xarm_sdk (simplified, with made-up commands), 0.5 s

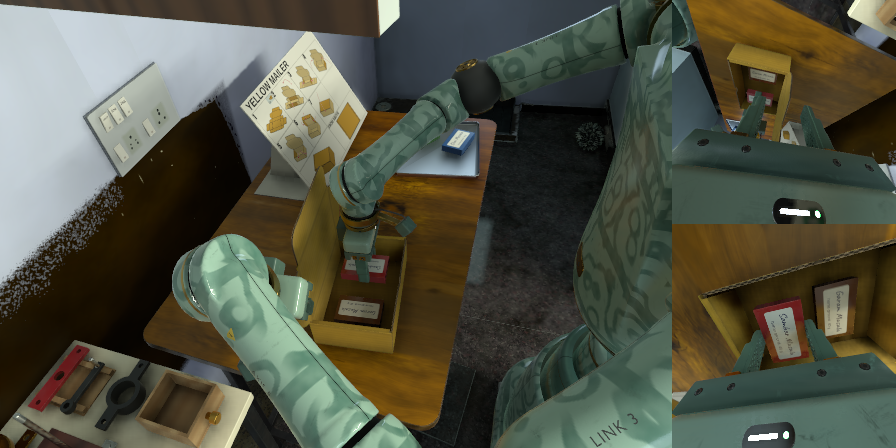R 507 4 64, 0 -1 -100, -11 99 -1, 56. L 548 223 216, 6 -47 -88, 99 11 0, 50. Base. Camera 295 527 730, 32 -64 -70, -93 -33 -13
right.set_servo_cartesian([506.7, 3.5, 63.5, -179.4, 0.0, -173.9])
right.set_gripper_position(430)
left.set_servo_cartesian([547.6, 223.1, 216.0, 179.8, 28.0, 96.3])
left.set_gripper_position(385)
base.move(0.0, 0.0, 0.0)

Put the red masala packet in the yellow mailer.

right.set_servo_cartesian([506.2, 2.0, 24.5, -179.8, 0.3, -173.6])
right.set_gripper_position(522)
left.set_servo_cartesian([547.4, 223.1, 216.1, 179.8, 28.0, 96.3])
base.move(-0.1, 0.0, 0.0)
